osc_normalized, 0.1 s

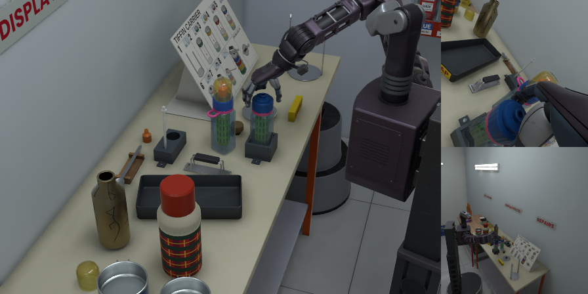R 442 -109 1025, 0 0 -100, 78 63 0, 74, tips 6 -4 104, 22 82 106, 8 83 106, -8 33 52, -18 33 47. Base. Camera -339 1240 2030, 45 -66 -60, -83 -56 -1

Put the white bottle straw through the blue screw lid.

[-0.004, 0.005, 0.033, 0.000, 0.000, 0.047, -1.00, 0.005, 0.013, 0.004, -0.001, -0.018, 0.006, -0.001, -0.019, 0.002, 0.000, 0.000, 0.000, 0.000, 0.000, 0.000, 0.000, 0.000, 0.000]
